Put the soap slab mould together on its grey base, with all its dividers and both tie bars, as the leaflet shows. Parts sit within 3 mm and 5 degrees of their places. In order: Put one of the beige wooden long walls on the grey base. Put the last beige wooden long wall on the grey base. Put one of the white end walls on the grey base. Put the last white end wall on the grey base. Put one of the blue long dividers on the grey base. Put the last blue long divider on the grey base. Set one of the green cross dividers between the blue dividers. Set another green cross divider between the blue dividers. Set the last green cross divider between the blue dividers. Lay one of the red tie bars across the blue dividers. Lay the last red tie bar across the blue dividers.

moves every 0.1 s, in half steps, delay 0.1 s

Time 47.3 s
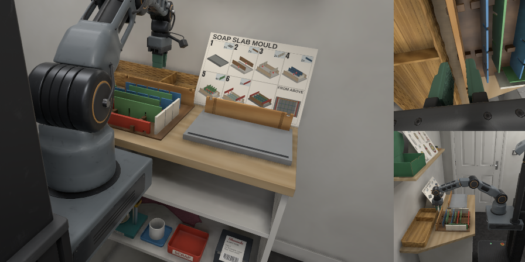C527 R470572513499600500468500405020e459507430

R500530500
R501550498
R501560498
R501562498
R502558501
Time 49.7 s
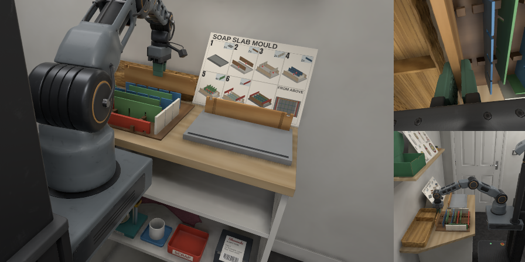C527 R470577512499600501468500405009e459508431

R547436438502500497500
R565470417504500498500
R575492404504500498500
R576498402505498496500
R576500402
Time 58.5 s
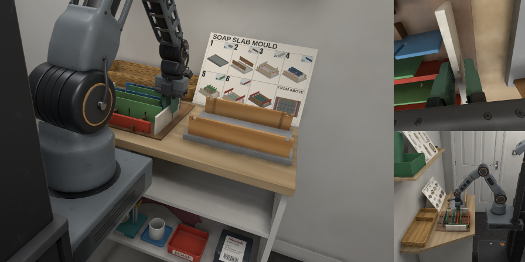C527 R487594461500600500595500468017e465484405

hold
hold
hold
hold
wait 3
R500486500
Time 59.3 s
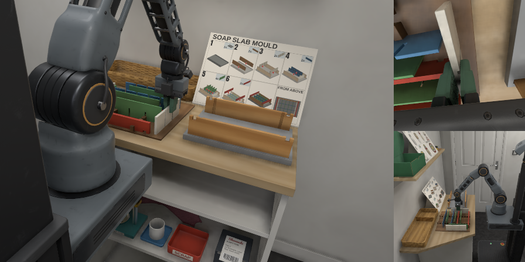C527 R487594461500600500595500468008e465484405

R501466498
R501436498
R503410500
R509396501
R523400499498500496500
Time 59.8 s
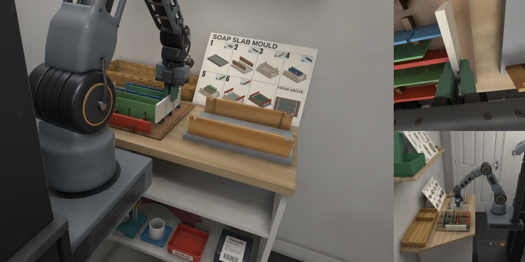C527 R487584460500600500595500468008e462480398

R559428501497498488500
R593462501496498482500
R608490504495498479500
R606504503495498479500
R583522501497500483500
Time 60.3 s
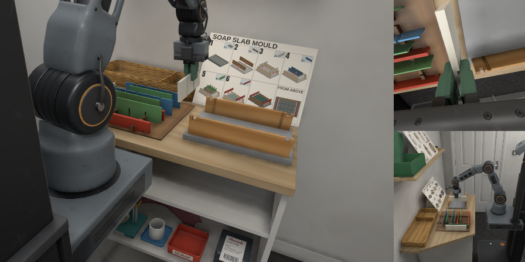C527 R505565461511599497595489469008e464479394

R559534501499500487500
R529534501
R509526501
R500514500
hold
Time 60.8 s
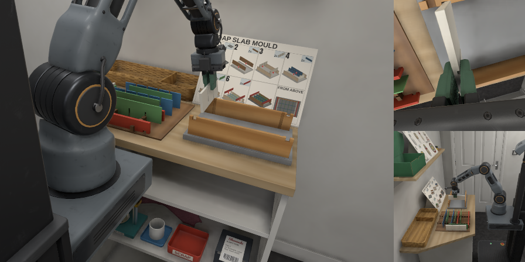C527 R518572461520598496593480470008e470483399

hold
R500500500
R500502500
R500504500498500499500
R500506500
R500508500
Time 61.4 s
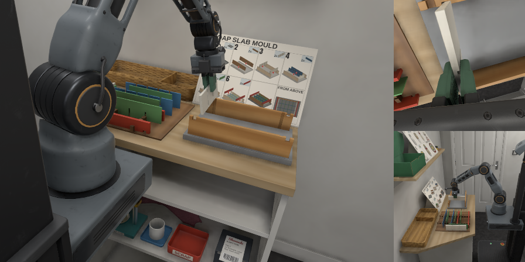C527 R518573461520598496593479470008e470483400

R500510500
R500510500
R500508500
R500504497
R498502496
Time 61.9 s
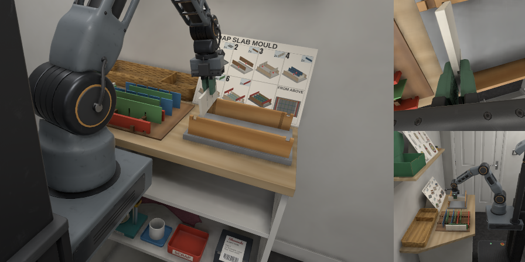C527 R518575461520598495593479470008e470483401

R500502497497498500500
R500504500496498502500
R500504503498500503500
R499502502501500508500
R501502498503500512500
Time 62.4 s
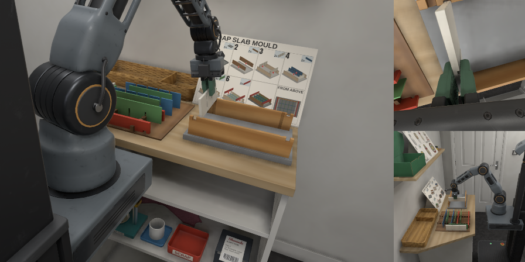C527 R518576461518598494594481471008e471484401

R506502499505500516500
R506504499505500516500
R506506499504500515500
R506506499503500512500
R506506499503500512500
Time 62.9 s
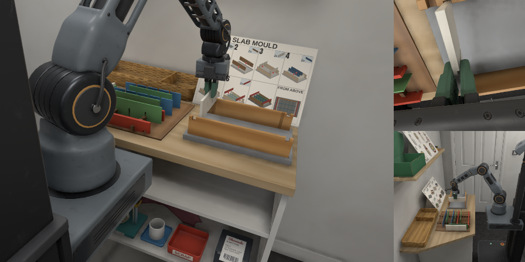C527 R519577461504600498595496470008e474485401

hold
hold
hold
R500510500
R500522500
R500532500
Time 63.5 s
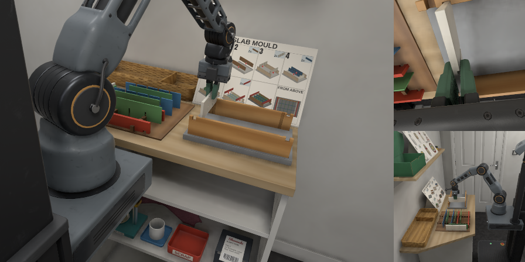C527 R519579461500600500595500470008e476486402

R500536500
R500536500
R500532500
R500526500
R500516500
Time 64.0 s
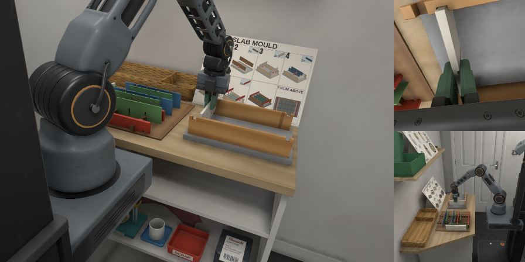C527 R519588461500600499595500470008e479489405

hold
hold
R500502500500500500515
R500502500500500500509
hold
hold
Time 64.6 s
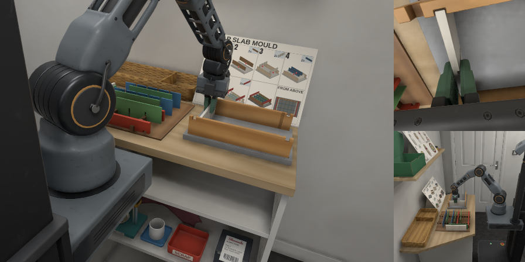C527 R519590461500600500595500470008e479490406

hold
hold
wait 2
R500482500
R499460502500500500495
R489432505
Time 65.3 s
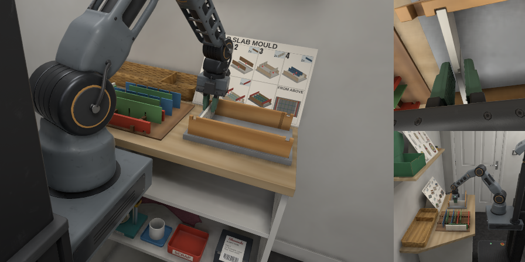C527 R519588461500600500595500470017e479490405

R471416509
R436436520
R402474530
R387498537
R385504535
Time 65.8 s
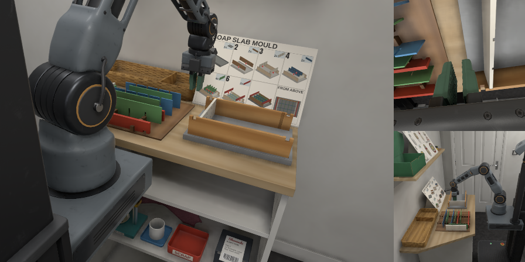C527 R503574466500600500595500470012e469483400

R384506534
R381506537
R383506536
R383506536
R381504535
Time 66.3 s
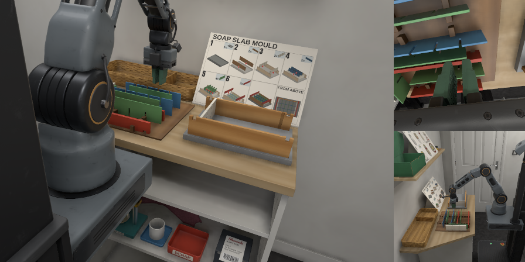C527 R472575475500600499595500470012e458482403

R381504535
R384504534
R385504535
R388506535
R398506532
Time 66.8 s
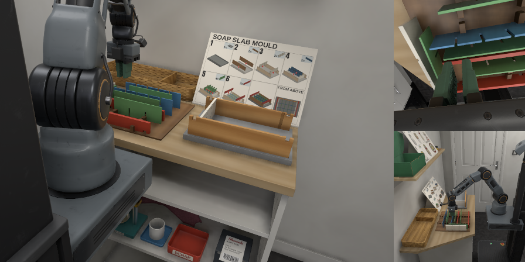C527 R440576484500600499595499470012e447486410

R422504525
R451502516
R477500508
R492500504
hold
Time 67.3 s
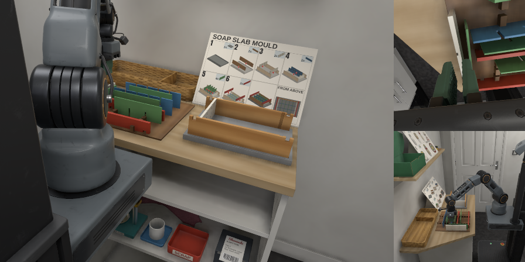C527 R425577489500600499595500470012e440490414

hold
R503510510
R505520516
R506534519
R504542518
R502540511
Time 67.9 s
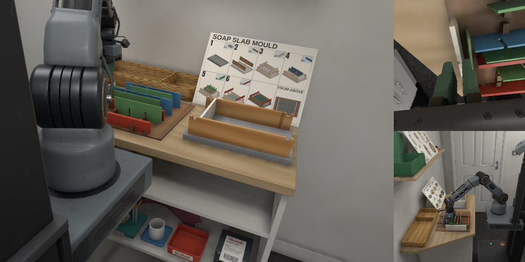C527 R426581492500600499595500470012e440493418

R502532504
R501518498
hold
hold
hold
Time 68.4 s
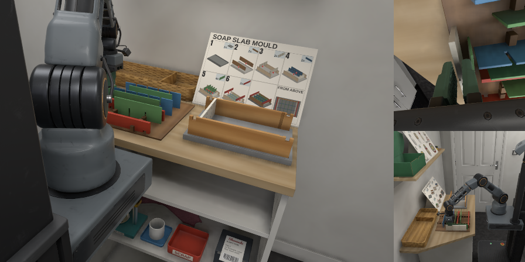C527 R426588493500600500595500470012e439496421

R499502502
R499506502
R500510500
R500510500
R500510500
R500510500
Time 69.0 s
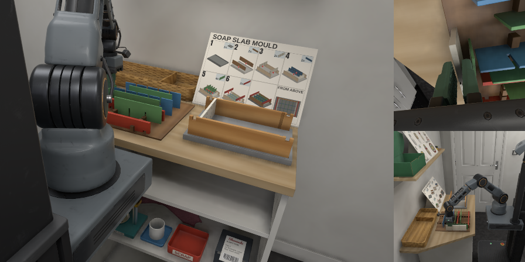C527 R426590494500600500595500470012e439497422

R501510498
R500510500
R500508500502500501500
hold
hold
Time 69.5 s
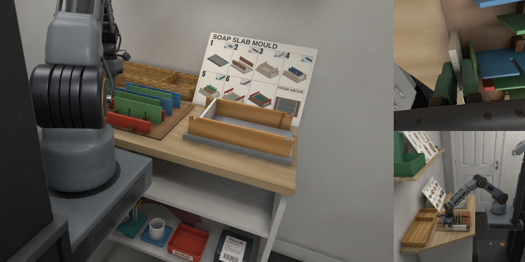C527 R426592493499600500595501470012e439498423

hold
R500500500500500500488
hold
hold
hold
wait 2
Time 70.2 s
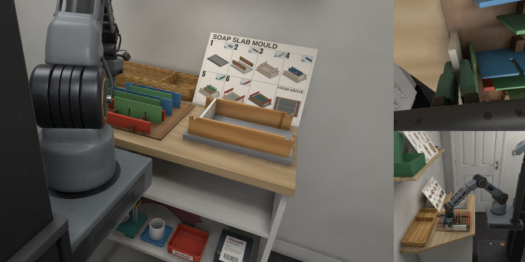C527 R426592493499600500595501470007e439498423

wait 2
R500482500
R500460500
R501428498
R504402498
R520390497
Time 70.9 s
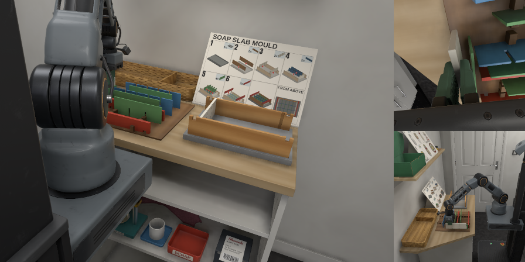C527 R426584493499600500595501470007e440495419

R541398491498500499500
R576434481498500496500
R606470470
R618492467498500496500
R618496467497500493500
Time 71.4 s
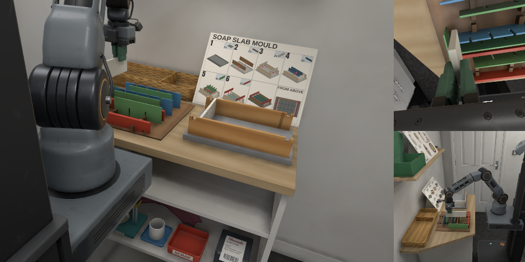C527 R442563489501600500595499470007e446486410

R618500467497500493500
R620502468499500494500
R620502468499500494500
R618500467499500494500
R617500469499500494500
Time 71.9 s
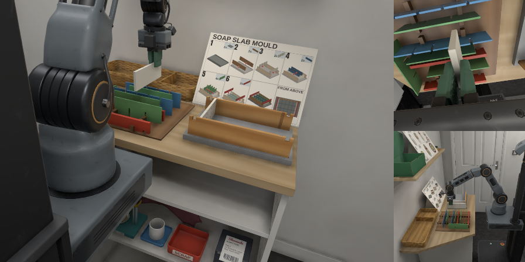C527 R473563481505600499595495470007e456482404

R618500470499500494500
R620502468497500493500
R621500466497502493500
R618500467499502494500
R621500466499500494500
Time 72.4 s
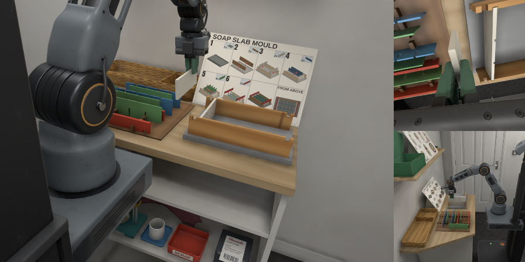C527 R505563472510599498595490470007e466483402

R620500468499500494500
R617502469499500494500
R621502466499500494500
R621500466499500494500
R620498468500500493500
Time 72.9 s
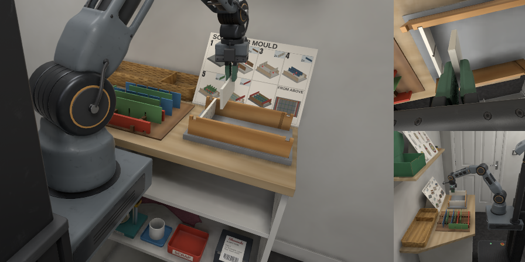C527 R537563463514599497594486470007e479488402

R620500468500500493500
R611502469499500494500
R602506472499500494500
R581518480
R563532484500500497500
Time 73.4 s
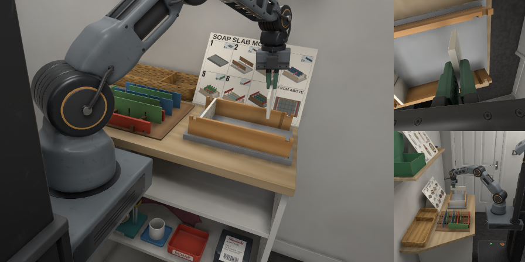C527 R567563454518598497594482470007e494498403

R536536491
R513528499500500497500
R499514502
hold
R500500500
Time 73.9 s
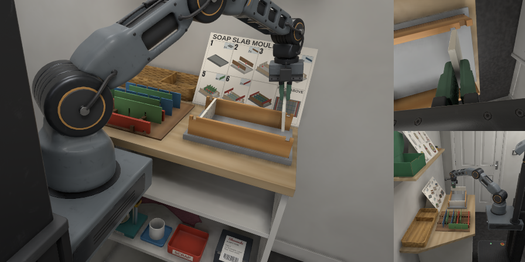C527 R576570452520598497593480470007e500504404

hold
hold
R500504500
R503508500
R503512500
R500510500
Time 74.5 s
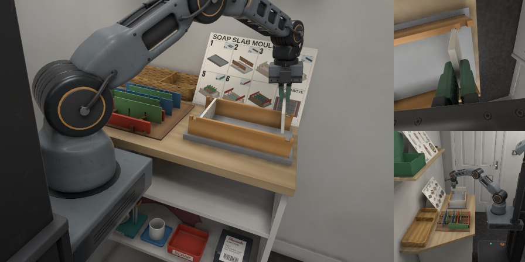C527 R576572452520598497593480470007e500505404

R498508499
R500506500
R500506497497502500500
R500506497
R498504499497500500500
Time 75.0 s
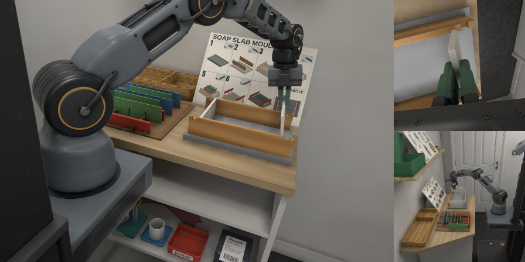C527 R576574452520598496593480470007e501505404

R500504500496500502500
R499504502498500506500
R499504502501500508500
R501504498505500511500
R504504498505500514500
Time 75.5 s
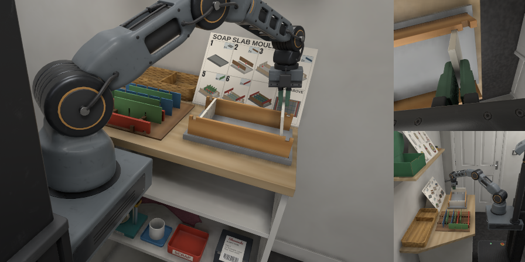C527 R576575452516599495594483470007e502507405

R506504499505500516500
R507504500504500515500
R506506499502500514500
R506506499503500512500
R506506499504500508500
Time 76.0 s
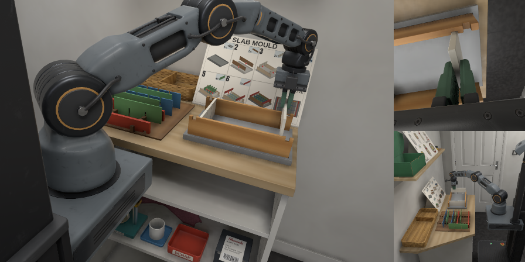C527 R578576452502600499595498470007e507515405

hold
hold
R498508499
R498520499
R500530500499500502500
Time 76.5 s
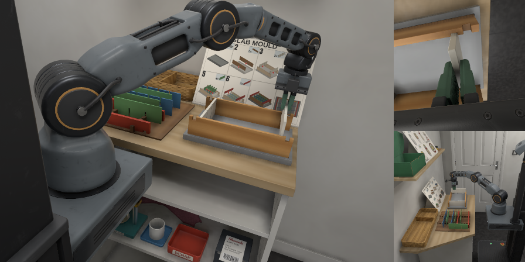C527 R578578452500600501595500470007e508517405

R500536500
R501538498
R500534497
R501524498
R500516500
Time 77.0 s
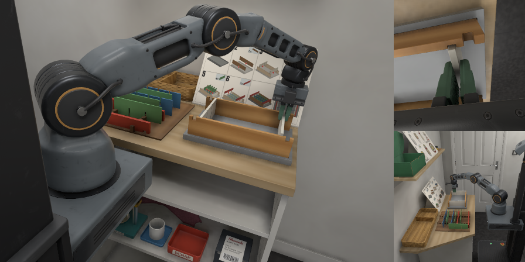C527 R578588451499600500595501470007e510520405

hold
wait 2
R500502500500500500514
R500502500500500500510
hold
hold
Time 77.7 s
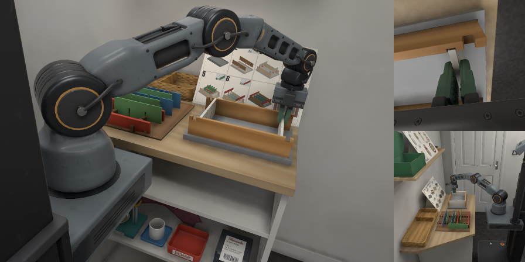C527 R579589451499600500595501470012e510521405

hold
hold
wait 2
R500480500
R496458502500498500494
R477432508500492500500
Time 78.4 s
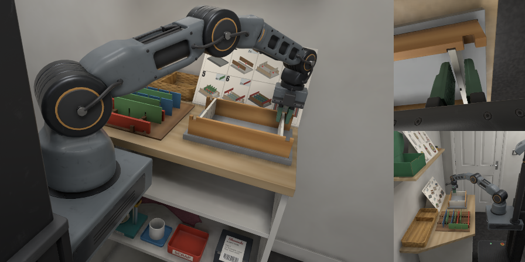C527 R579588451499600500595501470017e510520405

R451424514500482500500
R416448521500468500500
R387482527500458500500
R372500533500454500500
R371502535500452500500
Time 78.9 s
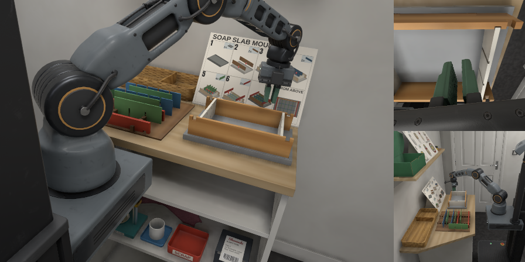C527 R562574456500600500600500491011e498503404

R374504534499452502500
R375504533499452502500
R376504531500452500500
R374504530500452500500
R377502530499454502500
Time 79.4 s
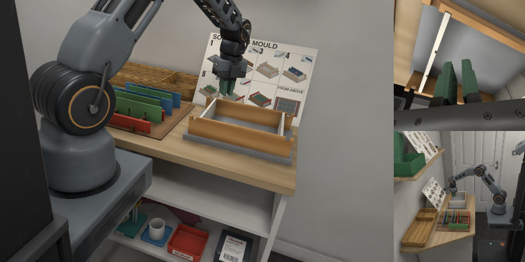C527 R528575465500600500593500536011e480489404

R379502531499454502500
R378504532500454500500
R375504533500452500500
R374504534499452502500
R377502534500454503500
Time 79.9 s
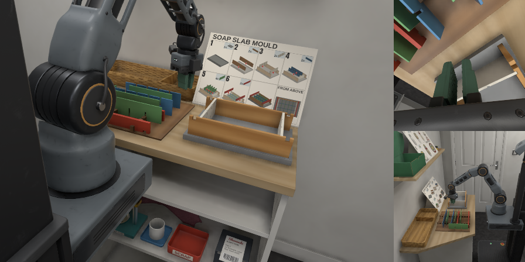C527 R494576473501600499569500572011e466484405

R378502532502454501500
R386502531500458500500
R414502524499468502500
R444502516499478502500
R473500510
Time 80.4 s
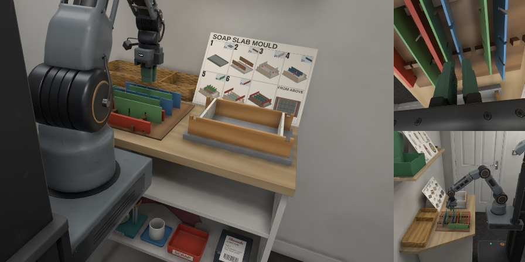C527 R464577481501600499536500593011e455485408

R492500504502498501500
hold
hold
R502514501
R502530501
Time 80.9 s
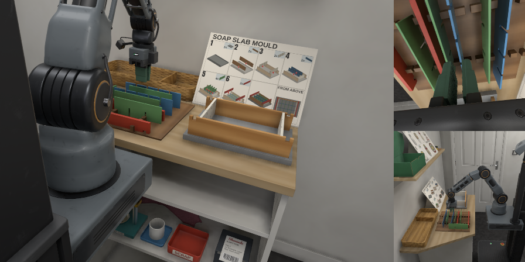C527 R460577482500600500532500595011e453485408

R501548498
R501560498
R500562500499498502500
R500556500
R500542500500500500500
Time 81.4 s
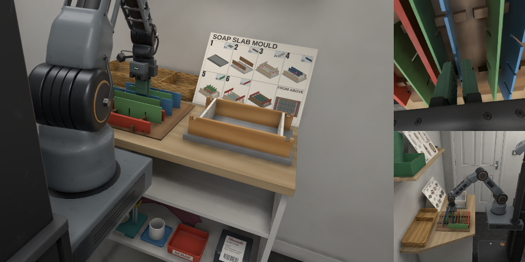C527 R460590482500600499532501595011e454489414

R501528498
R500514500
hold
hold
R500498500500500500489
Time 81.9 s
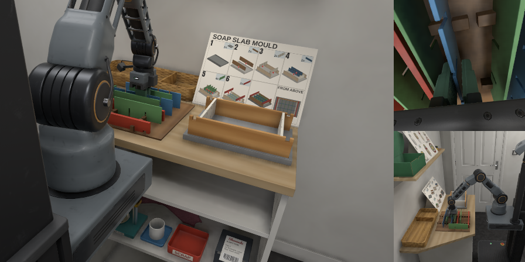C527 R461597482500600499532501595011e454492417

hold
hold
hold
hold
hold
hold
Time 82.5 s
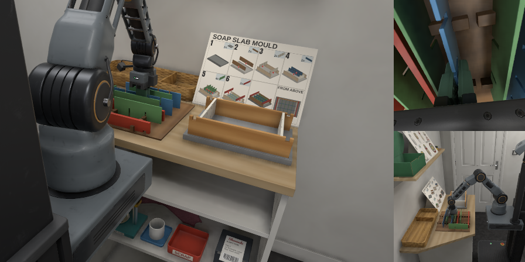C527 R460596482500600499532501595003e454492417

hold
R500482500
R500458500
R500424500
R504398501
R522390494501500498500
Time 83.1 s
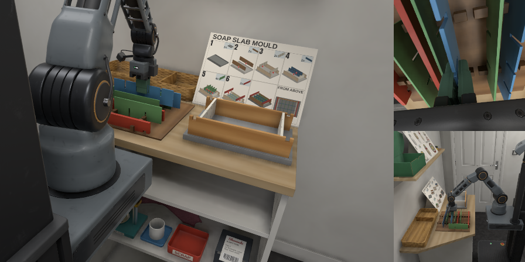C527 R461585482500600499532501595003e454488413

R546402484503500500500
R580436474504500501500
R605474468507500500500
R617498464508500499500
R621500462508500496500
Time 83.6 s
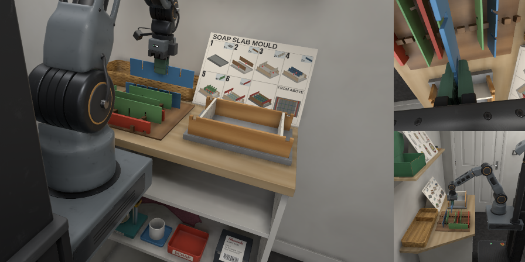C527 R480567476500600504531496595003e458481401

R619500463507500497500
R622500465508500499500
R622502465508500499500
R623500463510500497500
R620500464510500497500
